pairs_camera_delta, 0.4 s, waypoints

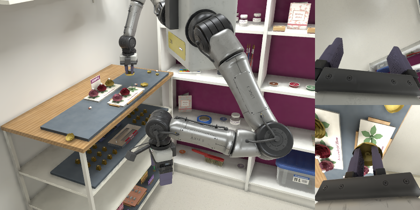R -163 -197 1761, 3 89 45, 100 0 -6, 20. L 12 214 980, 4 89 45, -27 -42 87, 94. Base. Camera 742, -4 -89 -45

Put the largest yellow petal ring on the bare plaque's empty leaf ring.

R: position x=+10 y=+10 z=-11 rotation rx=-0.4 ry=+0.6 rz=+0.0 grip=+3 | L: position x=+0 y=+0 z=+0
